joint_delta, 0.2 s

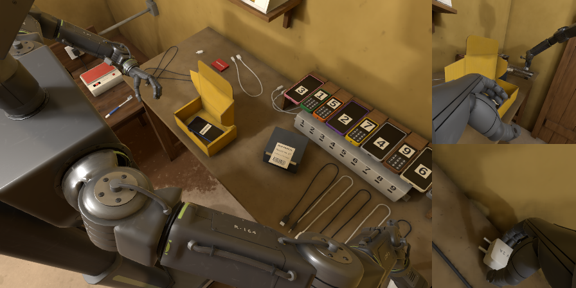R joints 70 58 -121 54 53 -48 115, 477 -632 870, 1 -10 -99, 15 -98 10, 49, tips 13 8 104, 17 70 105, 3 71 105, -11 71 102, -23 73 91. L joints 79 85 -125 104 -9 54 108, 300 265 1001, -45 -69 -57, -76 63 -17, 46, tips 13 -10 104, 18 -68 105, 3 -69 105, -11 -69 102, -23 -71 92. Torso joints 850. Base. Camera 126 -419 1668, 29 46 -84, 77 -64 -9

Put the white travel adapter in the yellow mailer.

R494495501492501504500500t500500500i500500500m500500500r500500500l500500500 Lt500500500i500500500m500500500r500499500 B500500500
